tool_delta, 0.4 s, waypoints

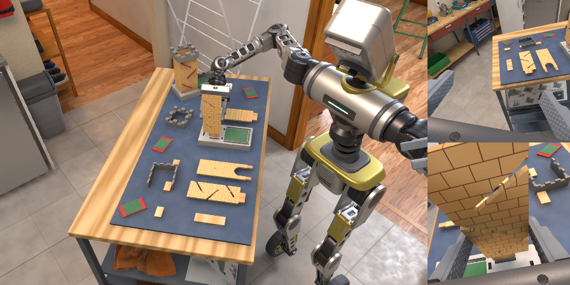R -10 859 1039, -14 53 -83, -99 0 17, 69. L 456 597 582, -92 38 11, 28 40 87, 110. Base. Camera 1001, 0 69 72, 100 0 0

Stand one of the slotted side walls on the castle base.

R486499505499501500490 B500500500
